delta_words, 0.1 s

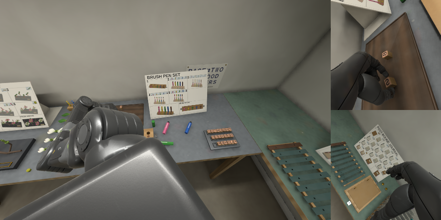R 605 189 -172, 0 100 0, 84 0 55, 96, tips 15 -12 123, 21 106 124, 4 106 125, -13 107 122, -28 104 102. L -354 643 503, -8 98 17, -91 0 -42, 15, tips 15 -26 124, 15 -68 126, 6 -44 74, -10 -40 66, -22 -39 60. Base. Head 57 48. Camera 670, 0 75 66, 100 0 0

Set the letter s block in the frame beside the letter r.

R right 0 L right 0 tipaway 0 close 1t500499500i500502500m500500500r500500500l500500500 B500500500
